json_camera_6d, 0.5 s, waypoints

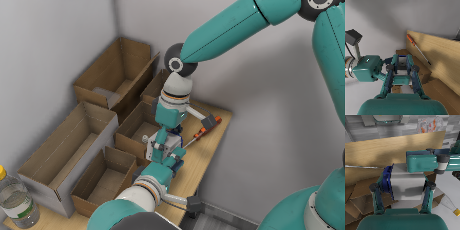R -17 85 847, -15 86 49, -46 37 -80, 71. L 13 100 807, 44 -38 81, -16 86 49, 19. Camera 823, -1 -68 -74
{"right": {"position": [-0.017, 0.085, 0.847], "rotation": [0.874, 0.345, -0.342, -0.462, 0.375, -0.804], "gripper": 0.071}, "left": {"position": [0.013, 0.100, 0.807], "rotation": [0.884, 0.341, -0.321, -0.155, 0.860, 0.486], "gripper": 0.019}}

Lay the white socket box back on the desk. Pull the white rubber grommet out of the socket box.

{"right": {"position": [-0.018, 0.084, 0.848], "rotation": [0.873, 0.350, -0.338, -0.462, 0.376, -0.803], "gripper": 0.031}, "left": {"position": [0.015, 0.132, 0.749], "rotation": [0.882, 0.342, -0.324, -0.154, 0.859, 0.488], "gripper": 0.000}}
